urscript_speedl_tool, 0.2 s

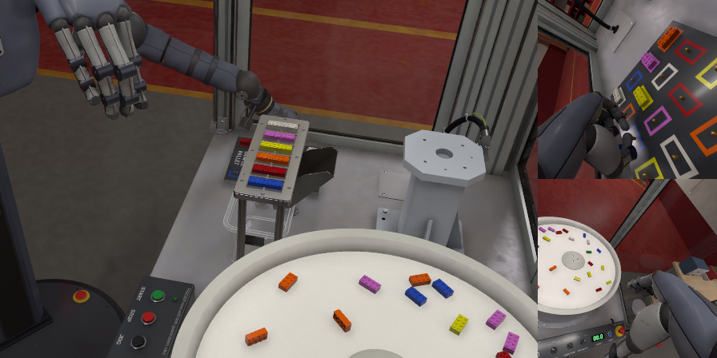R -155 339 586, 0 100 0, 68 0 -73, 96, tips 15 -12 123, 21 106 124, 4 106 125, -13 107 122, -28 104 102. L 96 983 1379, 4 97 25, -99 0 15, 0, tips 18 -38 106, 19 -58 108, 7 -43 74, -10 -40 66, -21 -39 60. Base. Camera 1721, 4 62 78, 100 -6 0

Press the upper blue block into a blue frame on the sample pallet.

speedl(in_tool([0.000, 0.000, 0.000, 0.00, 0.00, 0.00]), a=5) # right
rq_move(0) # right
set_thumb([0.000, 0.000, 0.000]) # right
set_index([0.000, 0.000, 0.000]) # right
set_middle([0.000, 0.000, 0.000]) # right
set_ring([0.000, 0.000, 0.000]) # right
set_little([0.000, 0.000, 0.000]) # right
speedl(in_tool([-0.007, 0.000, -0.035, 0.00, 0.00, 0.00]), a=5) # left
rq_move(240) # left
set_thumb([0.001, 0.005, -0.002]) # left
set_index([0.000, 0.000, 0.000]) # left
set_middle([0.000, 0.000, 0.000]) # left
set_ring([0.000, 0.000, 0.000]) # left
set_little([0.000, 0.000, 0.000]) # left
set_base([0.000, 0.000, 0.00])
